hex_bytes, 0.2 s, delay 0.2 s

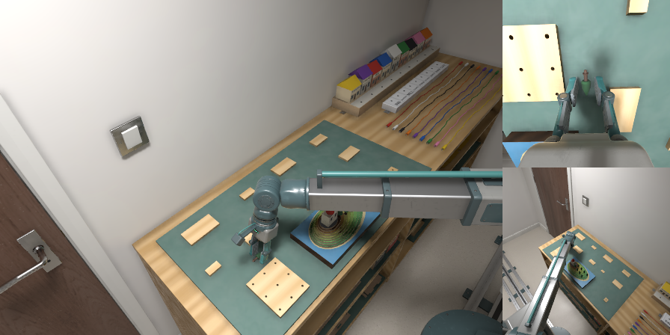R -36 839 537, -16 98 -15, -70 0 71, 28. Base. Camera 1696, -5 68 74, 100 7 0

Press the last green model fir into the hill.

800800800800800800FF0800800800
